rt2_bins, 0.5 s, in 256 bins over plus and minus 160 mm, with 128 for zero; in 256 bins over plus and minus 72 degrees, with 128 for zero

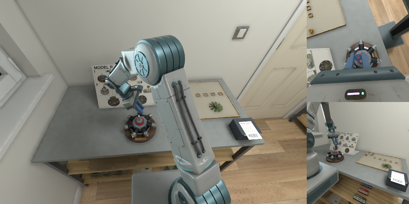R 483 168 177, -9 -47 -88, -97 23 -2, 21. Base. Head -5 48. Camera 2 143 767, 67 -6 -74, -9 -100 0

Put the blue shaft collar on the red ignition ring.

0 122 136 123 129 128 126 230 128 128 128 128 128
